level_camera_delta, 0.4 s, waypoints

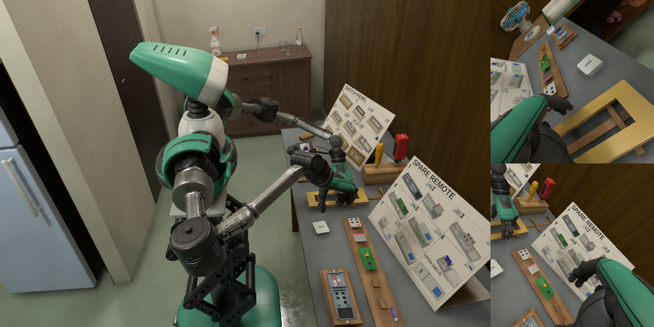R 191 677 752, 1 100 0, 91 -1 41, 66, tips 16 6 125, 23 87 126, 6 87 126, -10 40 66, -21 39 60. L 286 952 1118, 0 100 1, -1 -1 100, 96, tips 15 12 123, 24 -105 124, 7 -106 125, -10 -40 66, -22 -39 60. Base. Camera 993, -6 56 83, 99 10 0

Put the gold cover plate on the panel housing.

R500500500500500500501t500500500i500500500m500500500r500500500l500500500 L500514500500500499500t500500500i500500500m500500500r500500500l500500500 B500500500
